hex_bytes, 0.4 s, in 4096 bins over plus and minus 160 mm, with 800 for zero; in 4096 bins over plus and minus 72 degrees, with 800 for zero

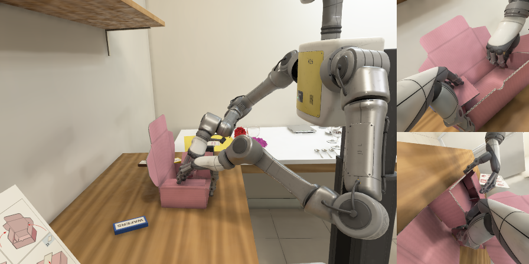R -61 452 1100, -49 87 7, -14 -1 -99, 0, tips 17 41 133, 25 54 134, 6 54 134, -12 55 130. L -21 421 899, -31 93 18, 89 35 -30, 98, tips 10 2 134, 25 -108 136, 7 -115 134, -11 -112 130. Base. Camera 489, -1 25 97, 100 5 0

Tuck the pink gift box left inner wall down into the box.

7FD802806800800800FEF8008008008017E87E98008008008008008007577886DF9198107922377FA8477F880A7E57FE800800800800800800800800800
